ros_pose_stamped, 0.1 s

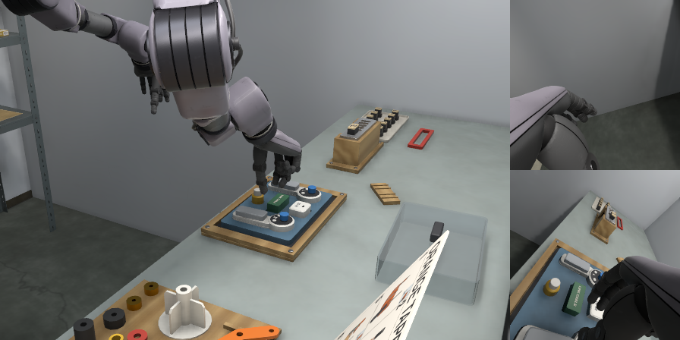R 191 -365 103, -1 1 -100, 81 -58 -1, 31, tips 15 24 125, 23 71 125, 5 70 125, -11 40 66, -27 38 59. L 622 -33 134, 0 0 -100, -100 0 0, 96, tips 15 12 123, 26 -105 124, 5 -106 125, -16 -106 122, -40 -102 103. Base. Camera -814 -395 569, 92 6 -40, 7 -100 1
right_pose: {position: {x: 0.1911, y: -0.3653, z: 0.1029}, orientation: {x: -0.889, y: -0.457, z: 0.001, w: 0.004}}
right_gripper: {position: 0.0313}
right_thumb: {thumb_x: 0.0152, thumb_y: 0.0242, thumb_z: 0.1250}
right_index: {index_x: 0.0226, index_y: 0.0707, index_z: 0.1252}
right_middle: {middle_x: 0.0050, middle_y: 0.0702, middle_z: 0.1250}
right_ring: {ring_x: -0.0113, ring_y: 0.0398, ring_z: 0.0661}
right_little: {little_x: -0.0271, little_y: 0.0377, little_z: 0.0592}
left_pose: {position: {x: 0.6219, y: -0.0327, z: 0.1339}, orientation: {x: 0.707, y: -0.707, z: 0.000, w: 0.000}}
left_gripper: {position: 0.0960}
left_thumb: {thumb_x: 0.0150, thumb_y: 0.0120, thumb_z: 0.1231}
left_index: {index_x: 0.0259, index_y: -0.1054, index_z: 0.1244}
left_middle: {middle_x: 0.0050, middle_y: -0.1062, middle_z: 0.1253}
left_ring: {ring_x: -0.0161, ring_y: -0.1063, ring_z: 0.1217}
left_little: {little_x: -0.0397, little_y: -0.1020, little_z: 0.1032}
base: {forward: 0.0000, left: 0.0000, turn_left: 0.000}

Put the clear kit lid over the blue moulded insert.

right_pose: {position: {x: 0.1753, y: -0.4159, z: 0.1279}, orientation: {x: -0.939, y: -0.345, z: -0.002, w: -0.001}}
right_gripper: {position: 0.0239}
right_thumb: {thumb_x: 0.0152, thumb_y: 0.0312, thumb_z: 0.1240}
right_index: {index_x: 0.0226, index_y: 0.0687, index_z: 0.1252}
right_middle: {middle_x: 0.0050, middle_y: 0.0682, middle_z: 0.1250}
right_ring: {ring_x: -0.0113, ring_y: 0.0398, ring_z: 0.0651}
right_little: {little_x: -0.0271, little_y: 0.0377, little_z: 0.0582}
left_pose: {position: {x: 0.6218, y: -0.0328, z: 0.1339}, orientation: {x: 0.707, y: -0.707, z: 0.000, w: 0.000}}
base: {forward: 0.0001, left: -0.0001, turn_left: 0.000}
